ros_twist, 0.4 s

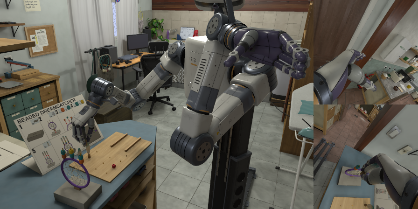R 583 -153 1111, 5 1 -100, 96 27 5, 4, tips 15 37 124, 25 57 126, 6 54 125, -10 43 56, -22 42 51. L 382 452 1522, 77 56 -30, 55 -82 -13, 96, tips 15 12 123, 21 -106 124, 4 -106 125, -13 -107 122, -28 -104 102. Base. Camera 764 723 1620, -47 -79 -39, -86 51 -1

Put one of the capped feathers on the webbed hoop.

right_twist: {linear: {x: 0.065, y: 0.055, z: -0.007}, angular: {x: -0.01, y: -0.02, z: 0.31}}
right_gripper: {position: 0.000}
right_thumb: {thumb_x: 0.000, thumb_y: 0.002, thumb_z: 0.000}
right_index: {index_x: 0.000, index_y: -0.002, index_z: 0.000}
right_middle: {middle_x: 0.000, middle_y: 0.000, middle_z: 0.000}
right_ring: {ring_x: 0.000, ring_y: 0.000, ring_z: 0.000}
right_little: {little_x: 0.000, little_y: 0.000, little_z: 0.000}
left_twist: {linear: {x: 0.000, y: 0.000, z: 0.000}, angular: {x: 0.00, y: 0.00, z: 0.00}}
left_gripper: {position: 0.096}
left_thumb: {thumb_x: 0.000, thumb_y: 0.000, thumb_z: 0.000}
left_index: {index_x: 0.000, index_y: 0.000, index_z: 0.000}
left_middle: {middle_x: 0.000, middle_y: 0.000, middle_z: 0.000}
left_ring: {ring_x: 0.000, ring_y: 0.000, ring_z: 0.000}
left_little: {little_x: 0.000, little_y: 0.000, little_z: 0.000}
cmd_vel: {linear: {x: 0.000, y: 0.000}, angular: {z: 0.000}}
